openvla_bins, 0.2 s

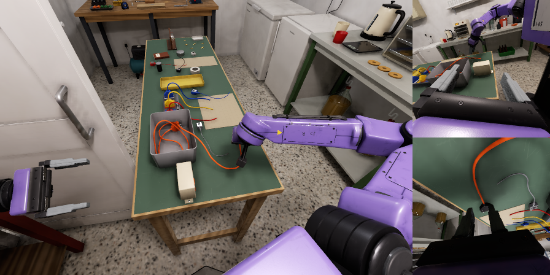R 139 15 684, 7 18 98, -99 -10 9, 33. L -299 110 440, 94 -10 32, 20 93 -30, 94. Base. Camera 591, 0 -67 -74

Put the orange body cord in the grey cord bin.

129 138 146 128 128 128 82 128 128 128 128 128 128 255 128 128 128
